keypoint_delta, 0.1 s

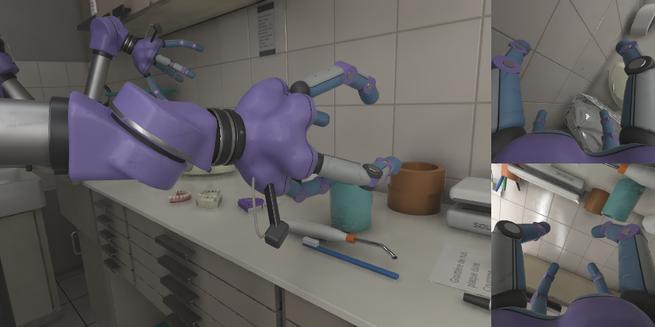R 135 66 441, 84 12 52, -44 -38 81, 110, tips 0 -70 179, 60 0 179, 0 60 179, -60 0 179. L -207 -73 1159, 79 54 28, 34 0 -94, 195, tips 0 110 179, 110 0 179, 0 -110 179, -110 0 179. Camera 258, -1 21 98, 100 6 0

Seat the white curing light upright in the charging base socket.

R499498514496479492525516471t500512500i487500500m500487500r513500500 L500500500
